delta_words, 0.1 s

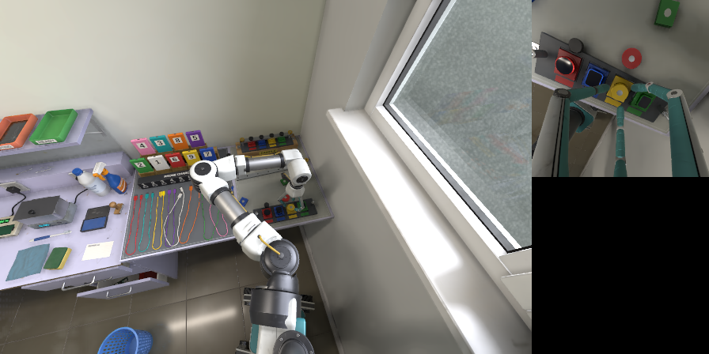R 132 935 453, 0 100 0, 99 0 14, 48, tips 0 -31 200, 26 15 200, -26 15 200. Base. Head -84 56. Camera 998, 0 83 55, 100 0 0

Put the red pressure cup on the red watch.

R left 12 up 4 away 37 ccw 15 open 6t500497500i503501500m498501500 B500500500 E500500
